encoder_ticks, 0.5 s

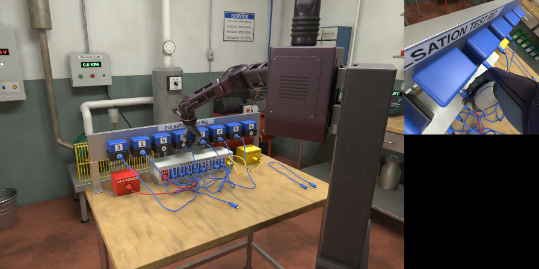R joints 84 33 -120 56 -91 67 -37, 589 -290 983, 25 30 -92, -34 -86 -38, 9, tips 14 27 105, 17 48 106, 4 47 106, -10 42 102, -23 42 92. Torso joints 838. Base. Camera -117 777 1414, 49 -83 -28, -86 -51 0
3003,2418,683,2682,1014,2808,1628,9,14,27,105,17,48,106,4,47,106,-10,42,102,-23,42,92,838,0,0,2048

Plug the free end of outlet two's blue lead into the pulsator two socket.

2995,2400,688,2639,1019,2809,1606,0,18,65,83,16,26,95,4,34,99,-9,37,99,-23,41,92,838,0,0,2048
